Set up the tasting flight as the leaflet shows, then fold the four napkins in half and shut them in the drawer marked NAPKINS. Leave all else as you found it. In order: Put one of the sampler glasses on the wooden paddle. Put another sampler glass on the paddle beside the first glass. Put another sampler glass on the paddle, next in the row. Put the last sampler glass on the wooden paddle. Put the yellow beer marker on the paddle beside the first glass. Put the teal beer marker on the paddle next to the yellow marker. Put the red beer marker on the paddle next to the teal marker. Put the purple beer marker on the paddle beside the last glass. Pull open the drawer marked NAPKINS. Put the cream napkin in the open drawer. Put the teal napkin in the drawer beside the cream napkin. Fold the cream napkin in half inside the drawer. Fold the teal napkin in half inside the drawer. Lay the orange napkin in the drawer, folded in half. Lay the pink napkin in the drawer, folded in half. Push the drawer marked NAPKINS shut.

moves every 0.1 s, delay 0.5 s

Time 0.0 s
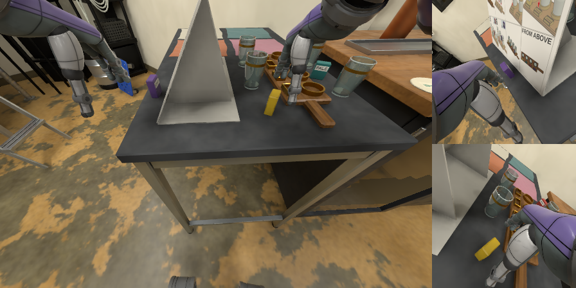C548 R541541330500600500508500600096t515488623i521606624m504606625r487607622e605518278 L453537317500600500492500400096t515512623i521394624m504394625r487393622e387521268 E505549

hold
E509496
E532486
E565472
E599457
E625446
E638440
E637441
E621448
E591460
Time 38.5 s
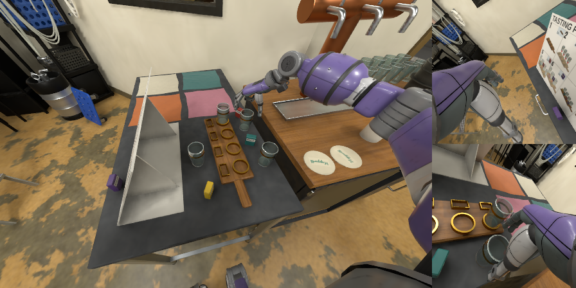C549 R537598380500600500413500549088t515495625i523599625m506599625r490540566e598548308 L402539297500600500534500406096t515512623i521394624m504394625r487393622e382536221 E480550

hold
hold
Rt500501500i500497500m500498500
Rt500504500i500494500m500495500
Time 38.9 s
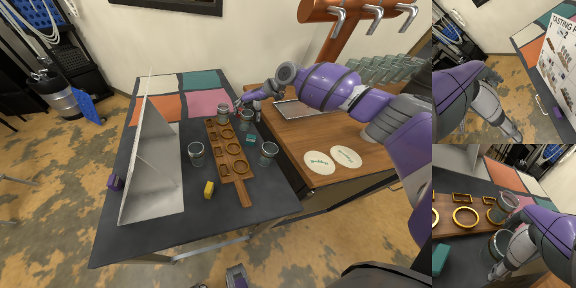C549 R537604380500600500413500549088t515495625i523599625m506599625r490540566e597550308 L402539297500600500534500406096t515512623i521394624m504394625r487393622e382536221 E480550

hold
Ri500495500m500495500
Rt500503500i500494500m500495500
Ri500494500m500495500
Rt500503500i500495500m500495500
Rt500503500i500495500m500495500
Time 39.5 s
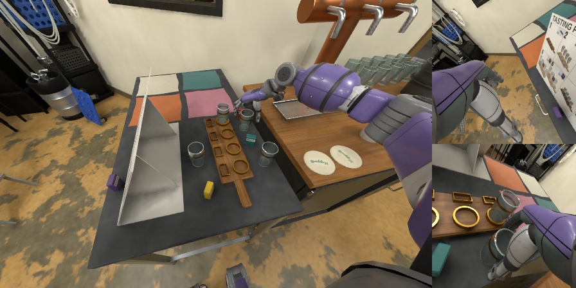C549 R537604380500600500413500549082t515498625i523594625m506595625r490540566e598550308 L402539297500600500534500406096t515512623i521394624m504394625r487393622e382536221 E480550

Ri500495500m500495500
Rt500503500i500495500m500495500
Ri500495500m500495500
Rt500503500i500495500m500495500
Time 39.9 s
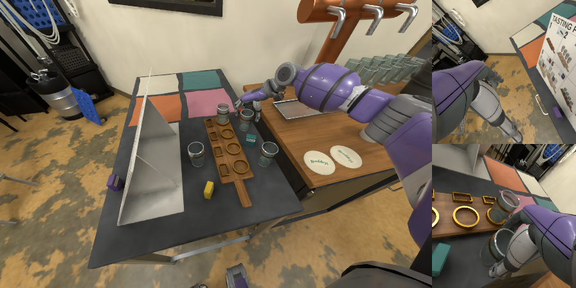C549 R537604380500600500413500549071t515502625i523587625m506589625r490540566e598550308 L402539297500600500534500406096t515512623i521394624m504394625r487393622e382536221 E480550

Ri501500500m500495500
Rt500503500m500495500
Rt500503500i500502500m500495500
Rm501500500
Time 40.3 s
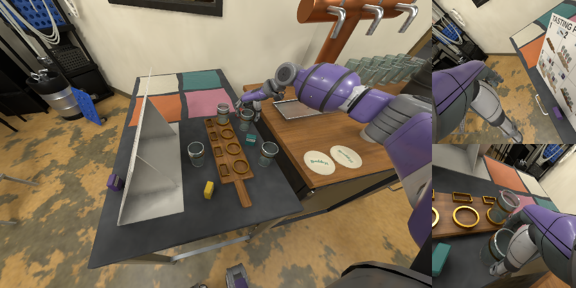C549 R537604380500600500413500549063t515505625i523582625m506583625r490540566e598550308 L402539297500600500534500406096t515512623i521394624m504394625r487393622e382536221 E480550

Rt500503500m500501500
Rt500503500
Rt500504499
hold
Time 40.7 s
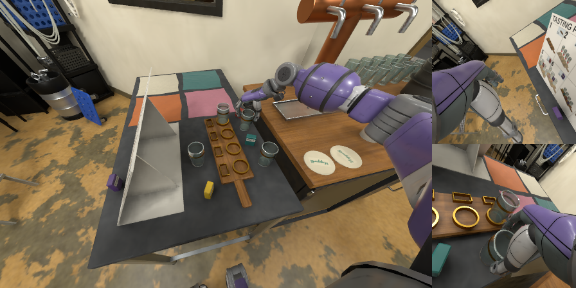C549 R537604380500600500413500549056t515508625i524581625m506577626r490540566e598550308 L402539297500600500534500406096t515512623i521394624m504394625r487393622e382536221 E480550

Rt500500499
Rt500507500i500496500m500494499r500500499
Rt500515499i500492500m500490498r500500497
Rt501522497i499489499m500488497
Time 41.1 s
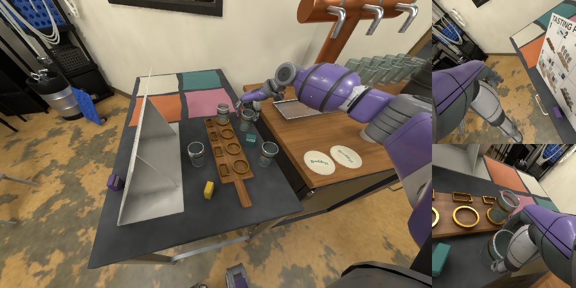C549 R537604380500600500413500549054t515511625i524581625m506579626r490540566e598550308 L402539297500600500534500406096t515512623i521394624m504394625r487393622e382536221 E480550

Rr500500497
Rt501523496i499489498m500487496r500500497
hold
Rr500500497
Rm500487497r500501497
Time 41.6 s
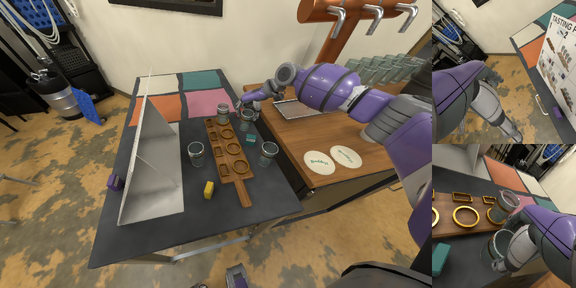C549 R537604380500600500413500549050t515513624i524579626m506578626r490540564e598550308 L402539297500600500534500406096t515512623i521394624m504394625r487393622e382536221 E480550

R500499500
R500495500r500501497
R500490500
R500483500e502490501
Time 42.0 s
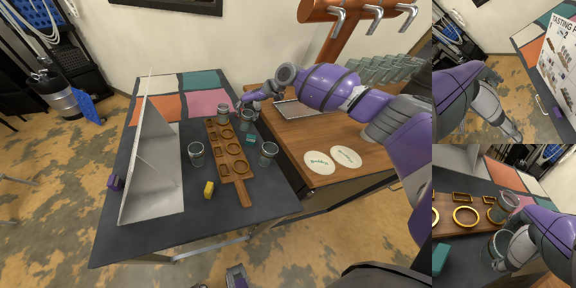C549 R537604380500600500413500549049t515514624i524578625m506577625r490540561e598550308 L402539297500600500534500406096t515512623i521394624m504394625r487393622e382536221 E480550

R500479500r500501499
R499477499
R498480497
R495483491
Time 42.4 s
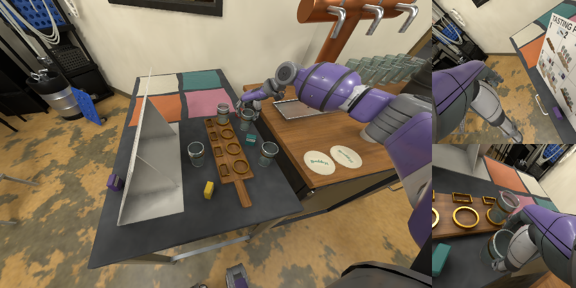C549 R537603380500600500413500549049t515513624i524578625m507577625r490542558e598550307 L402539297500600500534500406096t515512623i521394624m504394625r487393622e382536221 E480550

R492490483
R488495476
R484498474
R479500478
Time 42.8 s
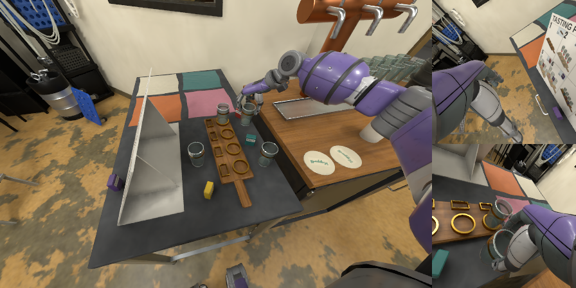C549 R537594380500600500413500549049t515513624i524578625m507577626r490543556e598547308 L402539297500600500534500406096t515512623i521394624m504394625r487393622e382536221 E480550

R475501484
R471501488499500500500
R470502491
R475503494
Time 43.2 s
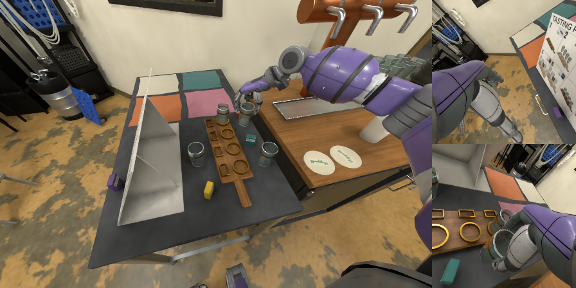C549 R532591371500600500413500549049t515513624i524578625m507577626r490543556e602545305 L402539297500600500534500406096t515512623i521394624m504394625r487393622e382536221 E480550

R483505496
R491506498e497500503
R497506499
R501503500
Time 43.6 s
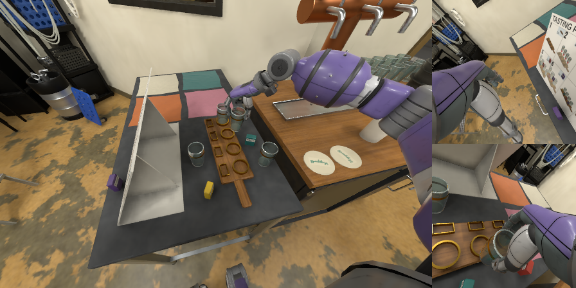C549 R521591365500600500413500549049t515513624i524578625m507577626r490543556e599546307 L402539297500600500534500406096t515512623i521394624m504394625r487393622e382536221 E480550

hold
Rt502523496i499490499r500501499
hold
R500500500
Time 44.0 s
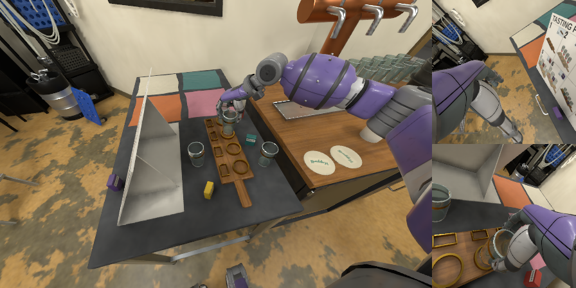C549 R517593364500600500413500549049t515513624i524578625m507577626r490543556e597547309 L402539296500600500534500406096t515512623i521394624m504394625r487393622e383536221 E480550

R499502500
R498504501
R499505501
R500505500
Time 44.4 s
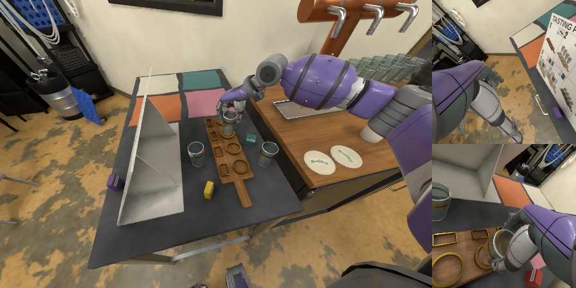C549 R517593364500600500413500549049t516514624i524578625m507577626r490543556e597546309 L402538296500600500534500406096t515512623i521394624m504394625r487393622e382536221 E480550

R500506500
R500506500
R500505500
R500505500
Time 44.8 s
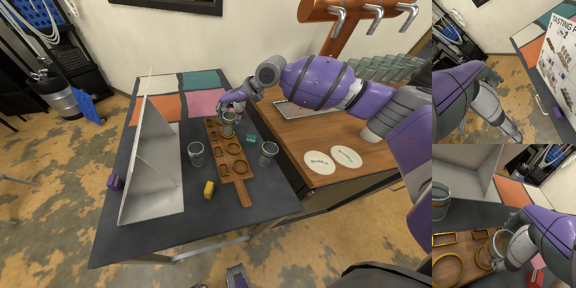C549 R516595364500600500413500549049t516514624i524578625m507577626r490544555e597547309 L402539296500600500534500406096t515512623i521394624m504394625r487393622e382536221 E480550

R500505500
R500505500
R500503500
hold
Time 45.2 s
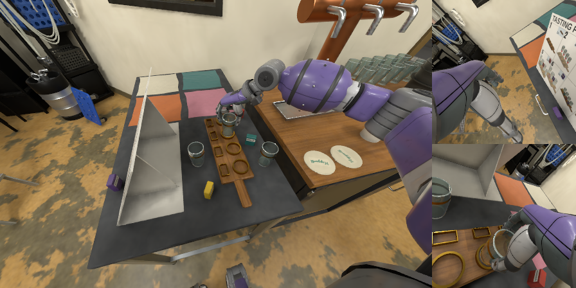C549 R516597364500600500413500549049t516514624i524578625m507577626r490544555e597548309 L402539296500600500534500406096t515512623i521394624m504394625r487393622e383536221 E480550

hold
Rt501512499i500495500m499494499
R500500499t500499500i500499500m500499500
Ri500501500m500501500
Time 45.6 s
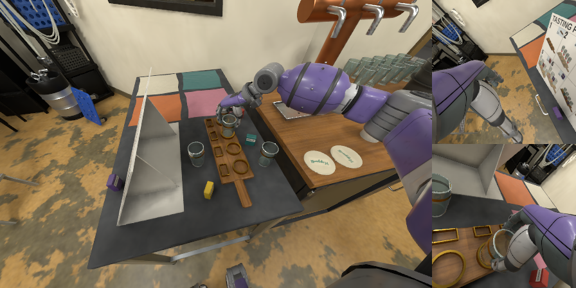C549 R516599365500600500413500549049t516514624i524578625m507577626r490544555e596549309 L402539296500600500534500406096t515512623i521394624m504394625r487393622e382536221 E480550

R500500500t500498500i500502500m501501500
Rt500499500i500502500m500502500
Rt500498500i500503500m500503500
Rt500493500i500508500m500510500r500498504
Rt500488500i500513500m500514499r500499505
Rt500488500i500513500m500514500r500499505
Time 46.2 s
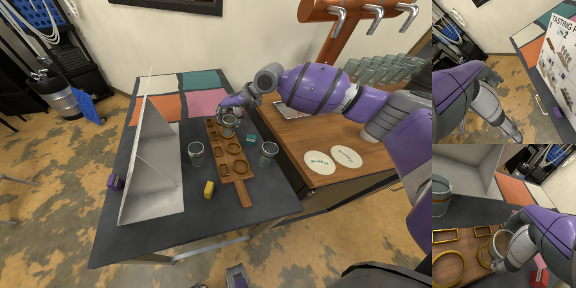C549 R516599364500600500413500549053t516511624i524580626m506579626r490544555e596549309 L402539296500600500534500406096t515512623i521394624m504394625r487393622e383536221 E480550

Rr500499506
Rt499497500m500503500
Rr500499504
R500499500t500498500i500502500m500502500r500499502
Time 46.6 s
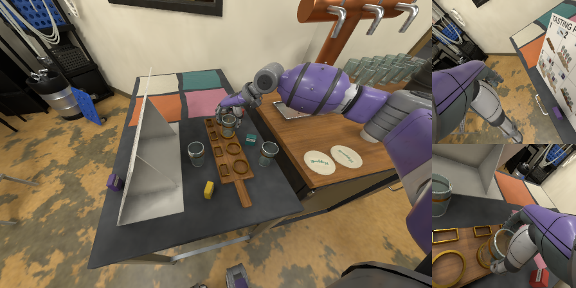C549 R516599364500600500413500549068t516505625i524588626m507588626r490542559e596549309 L402539296500600500534500406096t515512623i521394624m504394625r487393622e382536221 E480550

R500495500t500498500m500502500
R500490500
R500483500
R500479500
